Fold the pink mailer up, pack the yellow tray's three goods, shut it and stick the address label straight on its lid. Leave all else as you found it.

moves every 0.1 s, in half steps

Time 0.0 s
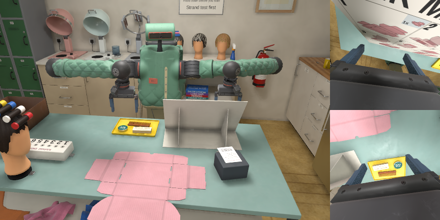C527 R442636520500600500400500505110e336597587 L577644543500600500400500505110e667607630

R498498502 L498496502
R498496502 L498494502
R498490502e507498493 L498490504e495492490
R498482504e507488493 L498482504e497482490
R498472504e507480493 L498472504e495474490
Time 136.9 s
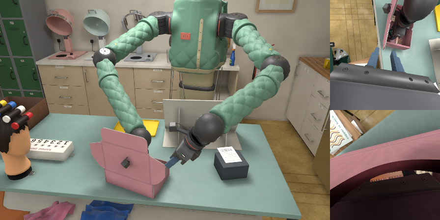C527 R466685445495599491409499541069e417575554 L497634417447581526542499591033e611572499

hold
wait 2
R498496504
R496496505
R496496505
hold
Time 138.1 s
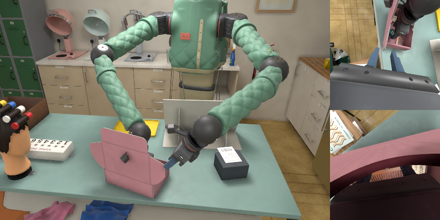C527 R466677445495599491409499541069e414569554 L495637418447581526542498591033e609573499

R509398523e487458501 L468542520
R516400537500498500500e482458504 L472538515
R519416535502484499500e487468506 L485520509500500500491
R522428529505466497496e497484499 L493506507500500500482
R524436516509444495500e509494492
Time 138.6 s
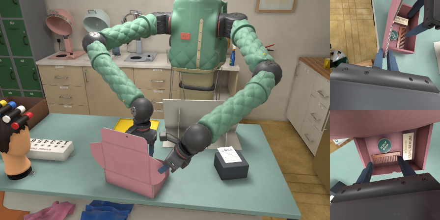C527 R470654452497600491405500530069e406555558 L490645421447581526542498591012e605577500

R526440505510428494493e517498489 L502498503499500498488
R524440497511418491500e526504481
R521450496512418493497e532508480 L501496502
R520454495509418492500e540508473
R521448492509418492497
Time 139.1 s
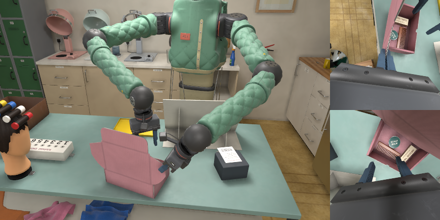C527 R476640451506600502408506461059e408552556 L490645420447581526542498591002e604578500

R518442491509418492500
R514438489510418494500
R507434481510426494500e564494463
R500434477509440495500
R491428466503466498500
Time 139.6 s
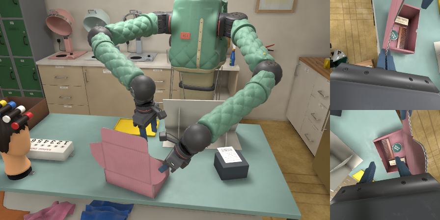C527 R479625446507599515453517413056e417548550 L490645420447581526542498591002e604577500

R479422454502486499497
R468426437500498500500
R464442426e603496453 Le456508501
R468470433e612506452
R471490442
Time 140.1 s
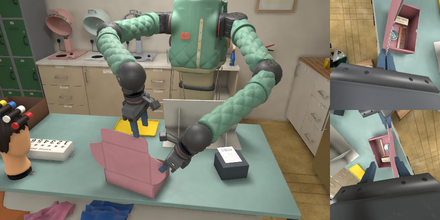C527 R472609429507598517459518411053e431542543 L490645420447581526542498591002e604577500

R472504451
R474508457
R478518471
R486530490
R493538507
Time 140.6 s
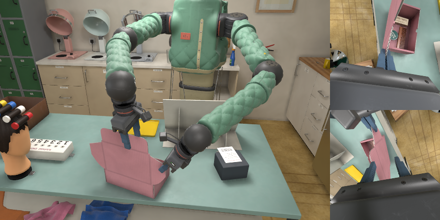C527 R466614418507598517459518411053e449548537 L490645420447581526542498591002e605577500

R498540515
R502526518
hold
hold
hold
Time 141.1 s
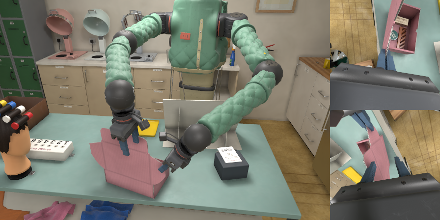C527 R465619418506598516458518411053e448551537 L490645420447581526542498591002e605577500

R513498518
R516498526498498501500
R514498531497498502500
R512498530496498500500e506504499
R511500529496500500500e506508501
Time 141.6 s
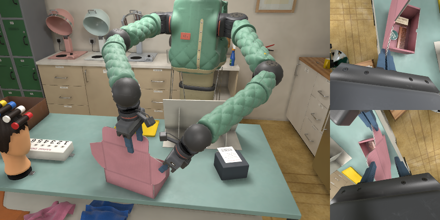C527 R468620423505599515459515410053e438549540 L490645421447581526542499591002e605577500

R512504528494500501500e503516498
R513510529494500501500e500518500 L501496502502498499500
R511516529495500503500
R511524529495500503500
R507530526494500501500
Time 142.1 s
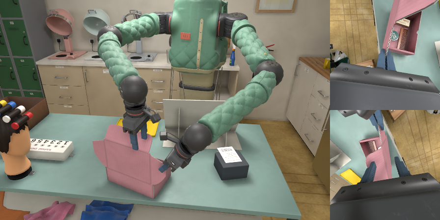C527 R471622429503600509458510410053e428547544 L490645421447581525542500591002e605577500

R504534521494500501500
R502538518493500504500
R500540512
R497538507497500502494
R496536505
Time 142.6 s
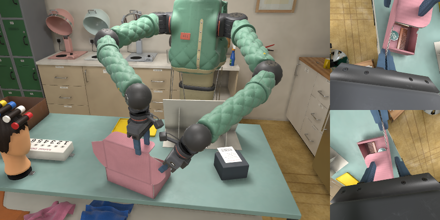C527 R473631432502600506458506409053e425551546 L490645420447581526542498591002e605577500

R495534503498500501483
R494530501
R493526497498500501488e542528481
R493522497
R493518497500500500490
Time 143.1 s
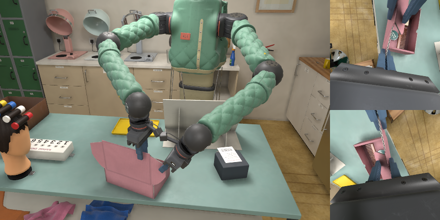C527 R472638431502600505458505409025e426555546 L490645420447581525541499591002e605577500

R492512495500500500489
R493510497500500500494
R493508497498500501500
R494504499498500501497
hold
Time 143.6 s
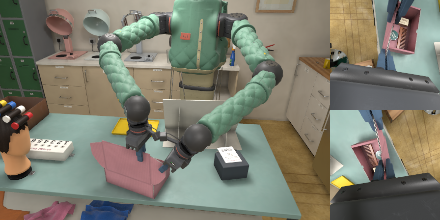C527 R471640429502600505458505409007e428556545 L490645420447581526541498591002e605577500

hold
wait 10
R500498507500500500516
R502494511500500500537
R504482514
R502468515498500501535
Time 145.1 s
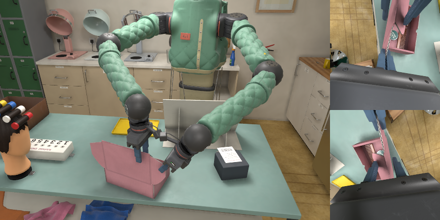C527 R472638431501600505458506409052e426555546 L490645420447581526542498591002e605577500

R500458512
R498452508500500500500
R485454509
R465462515502500499495e503496498 L499496503
R438458522503500498500e489494505
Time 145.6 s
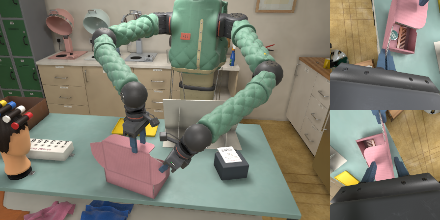C527 R468628433501600506459506409050e421550548 L490645420447581526542498591002e605577500

R421454528504502495497e473492517
R413466535497502488500e448508530
R413488538490500480496e431528548
R409504540486500473500e423544557
R409512540484502470497e424550563
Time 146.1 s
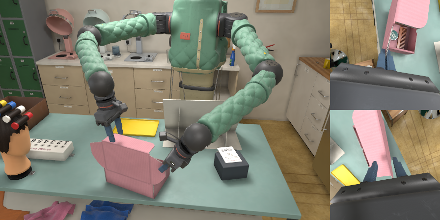C527 R445624442517598499459506409040e400549562 L490645421447581526542499591002e605577500

R410522541483502468500e430560565
R413518538483502468496e440560563
R413516537481502469500e446558564
R415516538481502469496
R426514536481502469500
